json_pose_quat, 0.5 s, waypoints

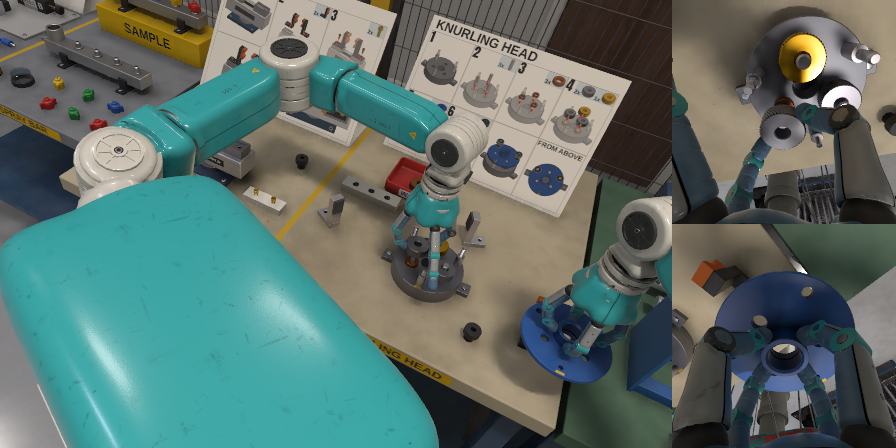R 459 -202 135, 0 -1 -100, -90 -44 1, 33, tips 0 -23 122, 24 0 123, 0 24 123, -23 0 122. L 444 61 82, 0 0 -100, 80 -60 0, 34, tips 0 22 124, 98 0 106, 0 -25 125, -98 0 106. Base. Camera -79 -217 681, 52 47 -72, 76 -64 13
{"right": {"position": [0.459, -0.202, 0.135], "rotation": [0.004, 0.849, -0.529, 0.000], "gripper": 0.033, "thumb": [0.000, -0.023, 0.122], "index": [0.024, 0.000, 0.123], "middle": [0.000, 0.024, 0.123], "ring": [-0.023, 0.000, 0.122]}, "left": {"position": [0.444, 0.061, 0.082], "rotation": [0.002, 0.893, 0.449, 0.000], "gripper": 0.034, "thumb": [0.000, 0.022, 0.124], "index": [0.098, 0.000, 0.106], "middle": [0.000, -0.025, 0.125], "ring": [-0.098, 0.000, 0.106]}, "base": [0.000, 0.000, 0.000]}

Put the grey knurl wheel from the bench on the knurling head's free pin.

{"right": {"position": [0.459, -0.202, 0.136], "gripper": 0.018, "thumb": [0.000, -0.001, 0.111], "index": [-0.009, 0.003, 0.102], "middle": [0.000, -0.010, 0.101], "ring": [0.010, 0.003, 0.101]}, "left": {"position": [0.444, 0.060, 0.070], "gripper": 0.020, "thumb": [0.000, 0.009, 0.118], "index": [0.098, 0.000, 0.107], "middle": [0.000, -0.007, 0.117]}}
